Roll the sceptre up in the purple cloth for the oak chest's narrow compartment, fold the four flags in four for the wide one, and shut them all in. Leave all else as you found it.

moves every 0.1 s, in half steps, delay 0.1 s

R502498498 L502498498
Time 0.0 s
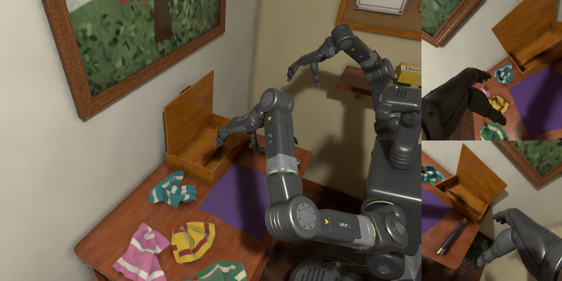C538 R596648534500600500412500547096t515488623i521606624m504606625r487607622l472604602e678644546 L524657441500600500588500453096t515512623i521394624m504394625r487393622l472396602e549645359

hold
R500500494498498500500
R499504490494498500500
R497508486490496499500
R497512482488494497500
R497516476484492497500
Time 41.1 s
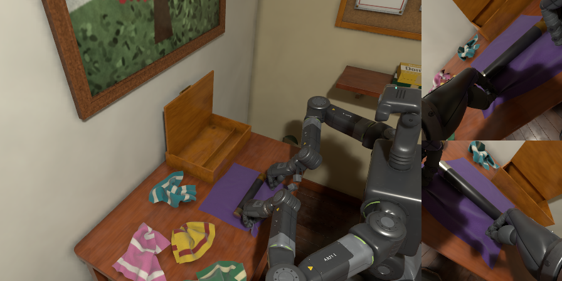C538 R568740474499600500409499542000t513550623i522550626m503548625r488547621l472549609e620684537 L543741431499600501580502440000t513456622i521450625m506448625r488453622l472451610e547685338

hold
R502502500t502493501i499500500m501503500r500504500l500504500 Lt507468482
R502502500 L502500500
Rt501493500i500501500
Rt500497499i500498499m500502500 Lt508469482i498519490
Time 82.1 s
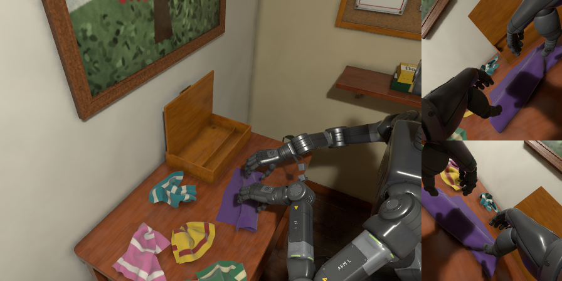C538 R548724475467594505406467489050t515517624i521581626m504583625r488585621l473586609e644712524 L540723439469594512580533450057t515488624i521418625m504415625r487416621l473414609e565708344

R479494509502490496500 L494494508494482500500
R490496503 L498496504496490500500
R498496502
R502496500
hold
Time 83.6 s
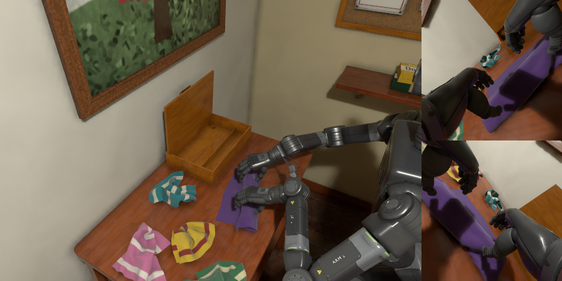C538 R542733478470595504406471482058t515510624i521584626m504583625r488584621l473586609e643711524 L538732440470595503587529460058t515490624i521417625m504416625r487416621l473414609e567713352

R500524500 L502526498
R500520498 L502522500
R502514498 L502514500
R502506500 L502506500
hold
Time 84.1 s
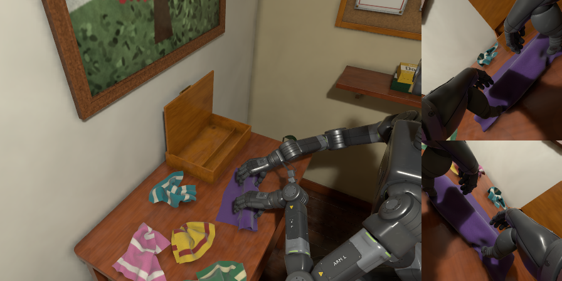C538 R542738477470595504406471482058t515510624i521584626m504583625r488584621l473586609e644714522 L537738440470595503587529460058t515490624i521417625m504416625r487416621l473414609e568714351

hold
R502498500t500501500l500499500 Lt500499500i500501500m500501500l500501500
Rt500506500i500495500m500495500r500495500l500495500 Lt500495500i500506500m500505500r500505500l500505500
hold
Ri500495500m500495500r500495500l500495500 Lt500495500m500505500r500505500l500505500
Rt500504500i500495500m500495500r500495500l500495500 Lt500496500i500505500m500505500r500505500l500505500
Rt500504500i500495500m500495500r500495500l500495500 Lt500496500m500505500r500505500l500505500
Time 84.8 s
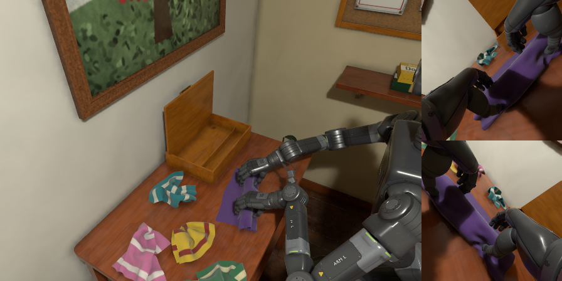C538 R542738478470595504406471482048t515515624i521578626m504578625r488579621l473580609e644714522 L537738440470595503587529460048t515485624i521422625m504422625r487421621l473420609e568714351

Ri500495500m500495500r500495500l500495500 Lt500496500i500504500m500505500r500505500l500505500
Rt500504500i500494500m500495500r500495500l500495500 Lt500496500i500504500m500505500r500505500l500505500
Rm500495500r500495500l500495500 Lt500496500m500505500r500505500l500505500
Rt500505500i500493500m500495500r500495500l500495500 Lt500495500i500505500m500505500r500505500l500505500
Rt500506500i500498499m500495500r500495500l500495500 Lm500505500r500505500l500505500
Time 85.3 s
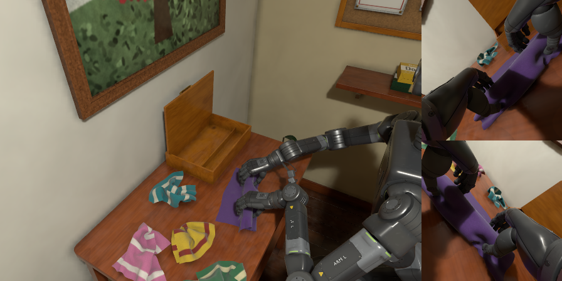C538 R542738478470595504406471482041t515516625i521575626m504570625r488571621l473572609e644714522 L537738440470595503587529460040t515483625i521425625m504429626r487429621l473428609e568714351

Rt500502500m500495500r500495500l500495500 Lt500494500i500505500m500506500r500505500l500505500
Rm500494500r500495500l500495500 Lt500498500i500506500m500506500r500505500l500505500
Rr500495500l500495500 Li500506500m500507499r500505500l500505500
Ri500500501m500493499r500495500l500495500 Li500507499m500508498r500505500l500505500
Rt499505499i500500501m500497499r500499500l500501500 Li500508499m500508498r500505500l500505500
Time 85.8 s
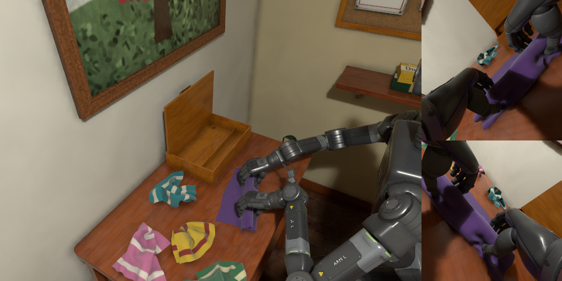C538 R542738477470595504406471482040t516515625i521573625m504567627r488564621l472564609e644714522 L537738440470595503587529460039t516485625i521428626m504433627r487437622l473435609e568714351

Rt500513498i500496499m500495498 Li500508499m500503499r500505500l500505500
Rt501522496i500491498m500493497l500502500 Lr500505500l500505500
Rt501525495i500489498m500491497 Lt499490499i500504499m500503499r500501500l500499500
Ri500489498r500499500 Lt500481497i500508498m500505498
Rt500518497i500492499m500493498 Lt500473495i500512497m500508498
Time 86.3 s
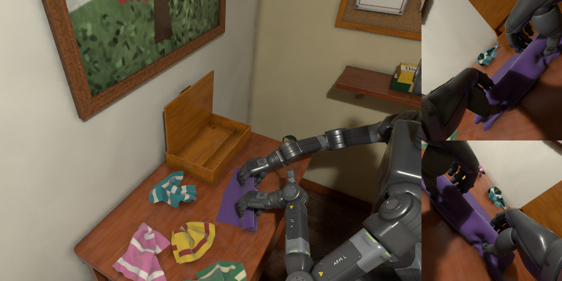C538 R542738478470595504406471482038t516517625i521572626m504567626r488564622l472565609e644714522 L537738440470595503587529460039t517487625i521431626m504435626r487441622l472440609e568714351

Rt500519496i500492498m501492497r500498500l500499500 Lt500472494i500513496m500508497
Rt500521496i500491498m501491497
Rt500522496i500490498 Ll500501500
hold
Rt500523495 Li500514497
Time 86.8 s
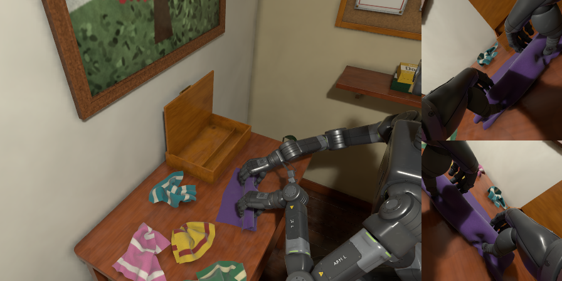C538 R542738478470595504406471482037t517517625i521572626m504567626r487564622l472564609e644714522 L537738440470595503587529460037t517485625i521430626m503435626r487439622l472439609e568714351

Rt500524495i499489498m500490497
Rt500525494
R500498498
Ri500489497 Lm501509497
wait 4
R504494496500502500500 L502496500500502500500
R510492497500504500500 L506492498500504500500
R516488493498504502500 L508490496502506500500
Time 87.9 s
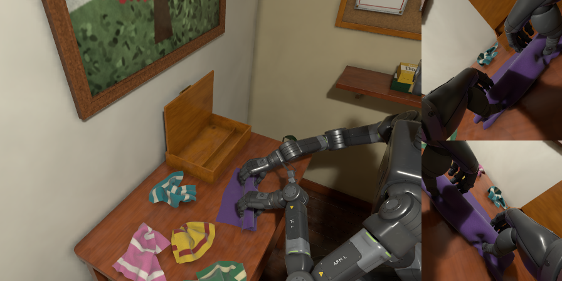C538 R542738477470595504406471483037t517518625i521572625m503567626r487564622l472564609e644714522 L537738440470595503587529460037t517485625i521430626m504435626r487439622l472439609e568714351

R525488491498506502500 L512488495502508500500
R529490490500510500500 L514490495500512500500
R529492490500514500500 L514492495500514500500
R527496490500514500500 L512496495500514500500
R527496490500512500500 L512498497500514500500
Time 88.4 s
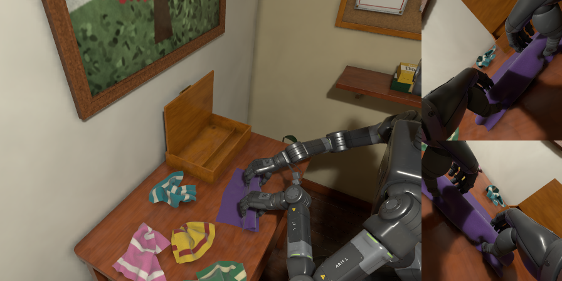C538 R548737476470595506405471491036t518518625i521572625m503567626r487564622l472564609e647717521 L540736439470595506583529453037t518484625i521430626m504435626r487439622l472439609e568712346

R527496490500512500500e506510494 L512498497500514500500
R527496488500512500500 L514496495500512500500
R527496488500512500500 L514496495500512500500
R527496488500512500500 L512496497500514500500
R527496488500512500500 L510498497500514500500
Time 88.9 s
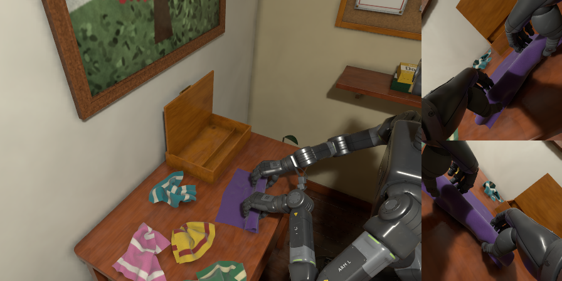C538 R554736473471595510404471502036t518518625i521572625m503567626r487564622l472564609e649720518 L543736437471595509578529444037t518484625i521430626m504435626r487439622l472439609e569710341

R527496488500512498500 L512496497500514498500
R527496488498512498500 L512496497498514498500
R525496487498512498500 L510496499498514498500
R525498487498512498500 L510498499498514498500
R525498487498512498500 L510496499500514498500
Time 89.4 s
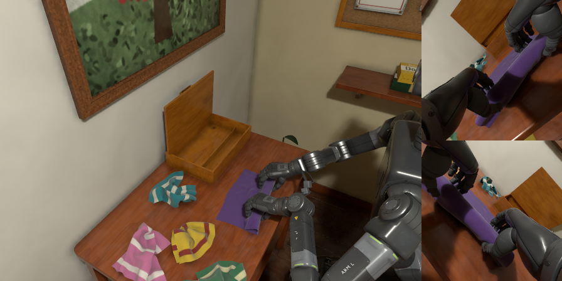C538 R561736470474596512405472513036t518518625i521572625m503567626r487564622l472564609e650724514 L545736436473596511571528435037t518484625i521430626m504435626r487439622l472439609e569706336

R521496489500510498500 L510496499500512498500
R514496493500508498500 L508496498500508498500
R508496496 L504498500
hold
R502498500 L502498502498502500500
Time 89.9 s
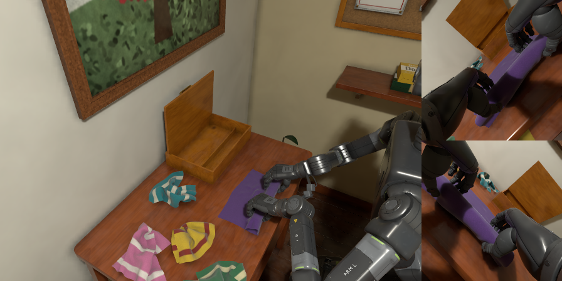C538 R566736468476596514406474521036t518518625i521572625m503567626r487564622l472564609e650726511 L547736436476596513566526429037t518484625i521430626m504435626r487439622l472439609e569704333

hold
hold
hold
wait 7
R500496500498500496500 L502496502498500496500
R500494500495500492500 L502496502495502492500e488486507
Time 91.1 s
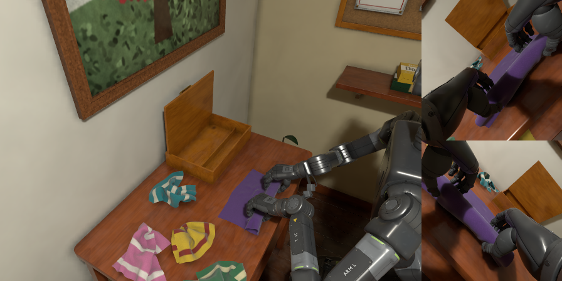C538 R566736468477596513406474521036t518518625i521572625m503567626r487564622l472564609e650726510 L547736436476596513566525429037t518484625i521430626m504435626r487439622l472439609e568704333

R498494502491500487500 L500494504493502486500
R498494502489500483500 L498494504489500483500
R498494502489500481500 L498494504489500481500
R496492502489498479500 L498492504489502479500
R496494502487498479500 L498494504489502479500
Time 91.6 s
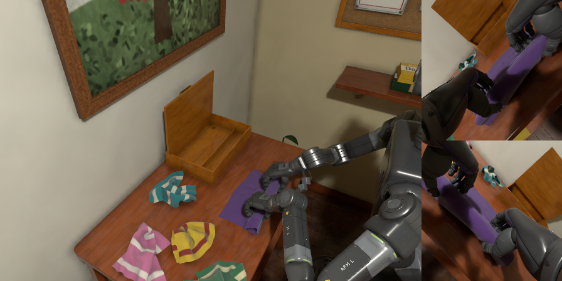C538 R565735468491599505403490523036t518518625i521572625m503567626r487564622l472564609e646725509 L546735436490599505568510428037t518484625i521430626m504435626r487439622l472439609e565701337

R496496504487500481500e476488501 L498494504487500481500
R498496504489500481500 L498496506487500481500
R498496504489500481500 L498496506489502481500
R496498504489500481500 L498498504489502479500
R496500502487500481500e478482505 L498498504489500479500
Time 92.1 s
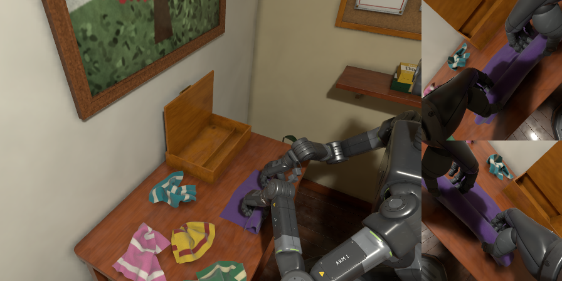C538 R565735469509599495403510523036t518518625i521572625m503567626r487564622l472564609e640722509 L546735436508599494568490427036t519484625i521430626m504435626r487439622l472439609e560699343

R496498504487500481500e475474514 L498498506489500481500
R496498504489500481500 L496498506489500481500
R496500504489498481500e477474511 L498500506489502479500
R496502504489498481500e479470515 L496500504489502481500
R494502506489500481500 L496502506489500481500
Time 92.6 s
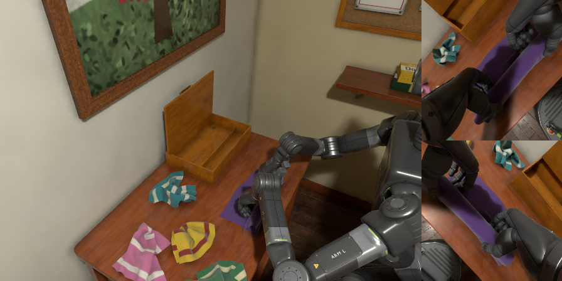C538 R564736469527595485407529520036t518518625i521572625m503567626r487564622l472564609e634717510 L545736437527595484564470429036t519484625i521430626m504435626r487439622l472439609e557697349

R492504505487500481500e480478507 L494504508487500481500
R492508507487500481500e479472513 L492508507489500481500r500502500
R490510507489500481500e479468515 L491508509489500481500
R492508505491500485500e483474509 L494508508491502483500
R494504506493500490500e488482507 L496504506495502488500
